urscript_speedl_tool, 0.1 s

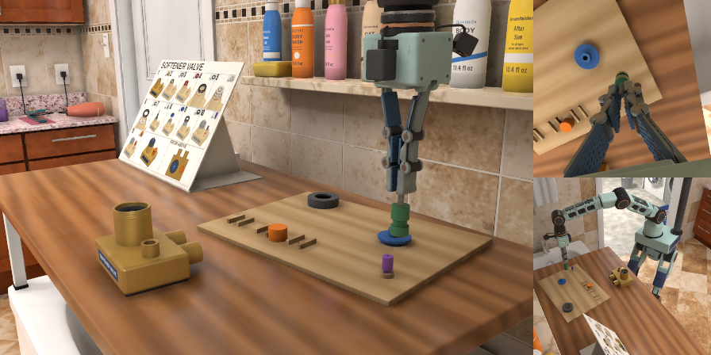R 172 172 652, 1 100 1, 50 0 -87, 7. Base. Camera 302, 0 25 97, 100 2 0

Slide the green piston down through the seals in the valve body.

speedl(in_tool([-0.176, -0.122, -0.102, 0.00, 0.00, 0.00]), a=5)
rq_move(255)
set_base([0.000, 0.000, 0.00])
